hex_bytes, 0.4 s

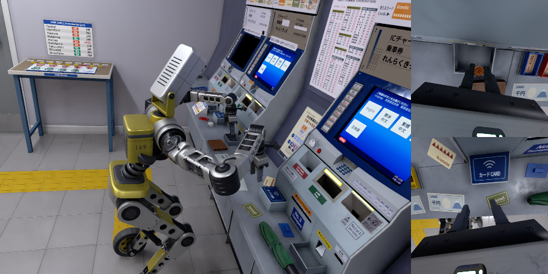R 288 646 988, 19 98 8, 36 0 -93, 47. L 243 703 1525, 21 98 2, 9 0 -100, 23. Base. Camera 778, 5 44 89, 99 -11 0

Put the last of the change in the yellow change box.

80080080080080080091E88DAC57FE73A811B7BCE9800800800
